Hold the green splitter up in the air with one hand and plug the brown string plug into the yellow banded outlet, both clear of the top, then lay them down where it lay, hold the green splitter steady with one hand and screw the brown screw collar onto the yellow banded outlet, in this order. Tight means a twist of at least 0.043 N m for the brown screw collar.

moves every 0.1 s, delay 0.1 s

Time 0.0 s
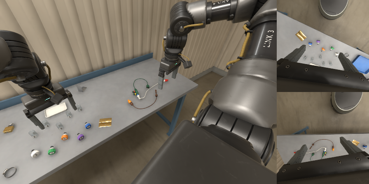C542 R536598375500600500432500427110e588510348 L424600322500600500432500427110e423505259

hold
R500501500 L500501500
R500506500e500506500 L500506500e500506500
R500512500e500513500 L500512500e500513500
R500519499e500520500 L500519500e500519499
R499523500e500523500 L500523500e499522500
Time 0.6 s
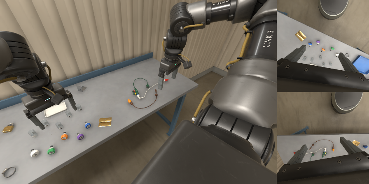C542 R536599376500600500432500427110e588510348 L424600322500600500432500427110e423506259

R500529500e500526502 L499529499e499526501
R500529500e500526502 L500529499e499526501
R500526499e500525501 L500526500e500524501
R500521499e500522500 L500521500e500522500
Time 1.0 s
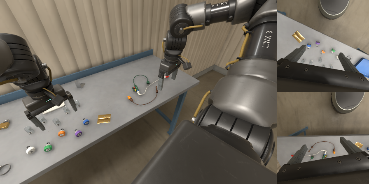C542 R536600376500600500432500427110e588511349 L424602322500600500432500427110e423506259

R500521499e500522500 L500521499e500522500
R500520500e500521499 L500520499e500521499
R500521500e500522500 L500522500e500522500
R500520500e500521499 L500521500e500521500
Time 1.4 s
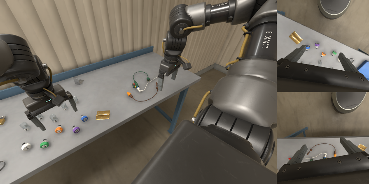C542 R536600375500600500432500427110e588511349 L424602322500600500432500427110e423506259

R500522500e500522500 L500522500e500522500
R500522500e500522500 L500521500e500522499
R500522499e500522500 L500521500e500522500
R500522499e500522500 L500522499e500522500
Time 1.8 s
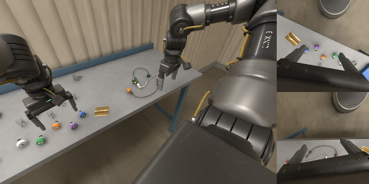C542 R536600376500600500432500427110e588511349 L424602322500600500432500427110e423506259

R500521500e500522500 L500522499e500522500
R500521500e500522500 L499522500e500522500
R500521500e500522500 L500521500e500522500
R499520499e500521499 L500519500e500521499
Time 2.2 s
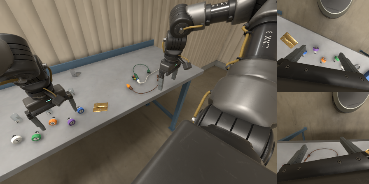C542 R536600376500600500432500427110e588511349 L424602322500600500432500427110e423506259

R500515499e500518497 L500515499e501518498
R500507500e500510498 L499508500
hold
hold
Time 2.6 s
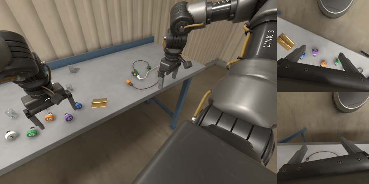C542 R536598375500600500432500427110e588510348 L424600322500600500432500427110e423505259

hold
hold
hold
R496501503500494500460 L511503503501498497460
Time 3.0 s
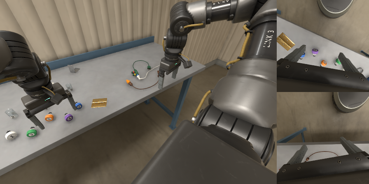C542 R536598376500600500432500427110e588510348 L424600322500600500432500427110e423506259

R493501508500487499460 L524506506502496493460
R489501515500480499460 L538510511503494488460
R485501520500474498460 L548514515504492484460
R481501524500468498500 L560517518504489480460
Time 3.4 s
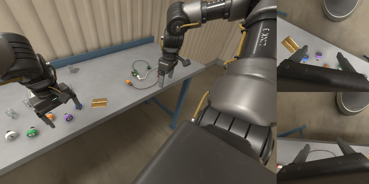C542 R533599379501600500444500417082e583509350 L432602325508600502436507424090e421508260

R480501527500463498500 L569518519504486476469
R479501528500461498500 L573518519503484474500
R478502529500459498500 L576517518501483472500
R477501529500459498500 L578511517499481469500
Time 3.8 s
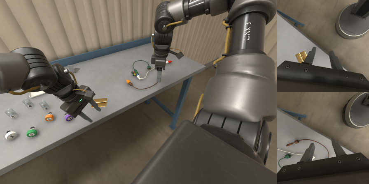C542 R526599389504600500488501401056e569504354 L457609332536593511455527415045e415522264

R478501530500459498500 L577505517497478466500
R478501530501459498500 L572496518495476464500
R478501530501460498500e468505508 L565489518492476464500
R477501529502459499500e473511510 L557483519490477463500
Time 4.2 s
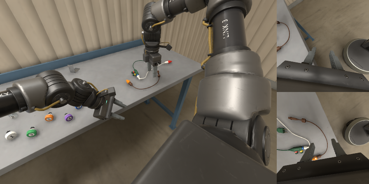C542 R517600400506600503542500409056e553502357 L487612339567571523495535406045e410545268

R478502529502460499500e476512509 L548479519489478464500
R477502530502459499500e475512508 L538476519487478463500
R477501530502459499500e475512508 L527473520486478464500
R476501530503459500500 L516474520485479464500
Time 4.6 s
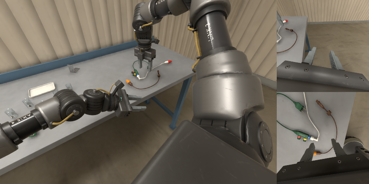C542 R508600412505600507584500445056e542506360 L507604347584538538536512408045e411569268

R476501530503460500500 L509474521485480464500
R478501529503461500500 L501477521484482463500
R479502527503462500500 L494478521483482463500
R482506522502469500500 L485483521483483463500
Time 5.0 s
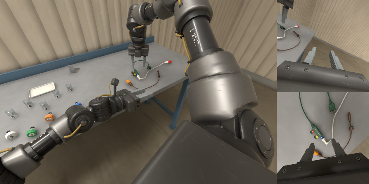C542 R499601424500599512600500497056e531511362 L511594355582506557556470422045e416590264

R487510517502478500500 L478486520483483464500
R493515510501488500500 L472492519483484463500
R497516505 L469496518483484463500e517530486
R499511502 L466505516484485463500e512522488
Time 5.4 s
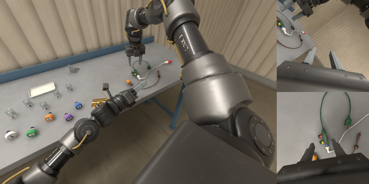C542 R493605431496599513595499530056e524516364 L503588363564485575545428447045e425607258

L463510513485486465500e506515490
L464515510487488469500e505513491
L469513508490489474500e503507495
L478511506492492480500e502503498
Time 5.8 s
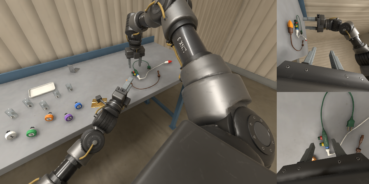C542 R493608431496599513595500531056e524518365 L489591369540477589512405470045e428614254

L485508504495494486500e500500500
L491504502497497493500
hold
hold
